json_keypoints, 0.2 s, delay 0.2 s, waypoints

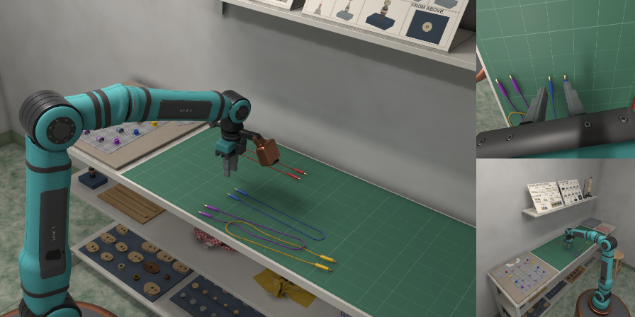R 688 -9 89, 0 1 -100, 94 33 0, 30. Base. Camera -240 -1155 1054, 54 65 -53, 78 -62 4
{"arm": {"points": [688.3, -10.1, 209.2, 664.5, -17.2, 89.1, 711.6, -0.6, 89.2]}, "base": [0.0, 0.0, 0.000]}

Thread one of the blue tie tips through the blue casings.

{"arm": {"points": [723.9, -60.6, 183.2, 699.6, -66.8, 63.2, 747.8, -54.0, 63.1]}, "base": [0.0, -0.2, 0.000]}
